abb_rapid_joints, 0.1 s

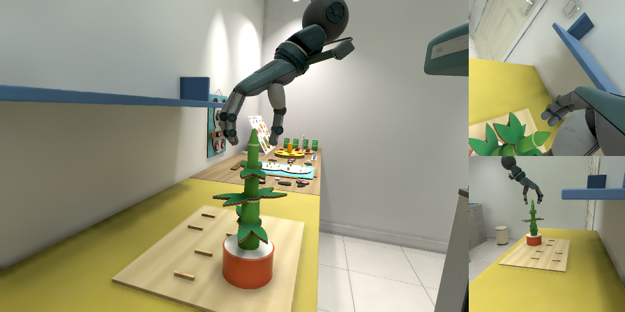R joints -8 43 127 -28 -4, 530 76 274, 3 -4 -100, 98 18 2, 57, tips 15 11 125, 24 83 125, 7 83 126. Torso joints 898. Camera 563 521 324, 0 -98 -19, -100 -1 4
MoveAbsJ [-7.7,43.3,126.6,-28.0,-3.7], vmax, fine, tool0;
g_MoveTo 56.9;
Set_thumb [14.9,11.3,124.6];
Set_index [24.1,83.0,125.3];
Set_middle [6.6,83.3,125.8];
Set_torso [898.2];

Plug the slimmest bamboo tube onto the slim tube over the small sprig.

MoveAbsJ [-7.7,37.0,130.0,-25.1,-3.7], vmax, fine, tool0;
g_MoveTo 62.2;
Set_thumb [15.0,8.9,124.5];
Set_index [24.0,85.6,125.2];
Set_middle [6.8,85.0,125.7];
